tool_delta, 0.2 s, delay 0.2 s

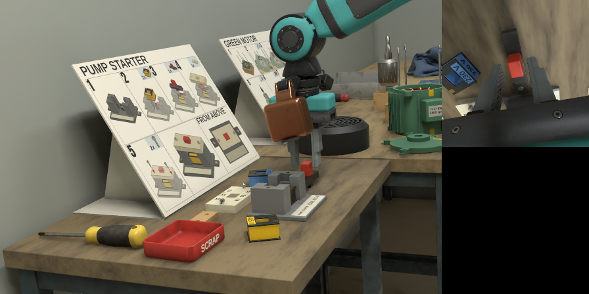R 132 279 1147, 0 100 0, 90 0 -43, 30. Camera 1090, -2 21 98, 100 9 0

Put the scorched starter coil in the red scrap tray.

R441498462500500500500
